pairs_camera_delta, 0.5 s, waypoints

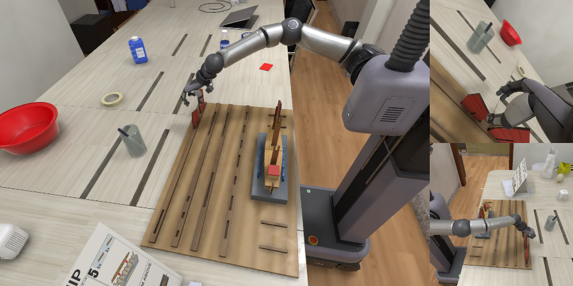R -89 -166 959, 6 69 73, -98 -11 18, 39, tips 12 13 105, 20 65 105, 5 65 106, -8 34 55. Base. Camera 711, -5 -69 -73

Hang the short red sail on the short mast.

position x=+1 y=+11 z=+9 grip=-12 thumb thumb_x=+1 thumb_y=+7 thumb_z=+0 index index_x=+0 index_y=-5 index_z=+0 middle middle_x=+0 middle_y=-6 middle_z=+0 ring ring_x=+0 ring_y=+0 ring_z=+0 | base forward=+0 left=+0 turn_left=+0.0
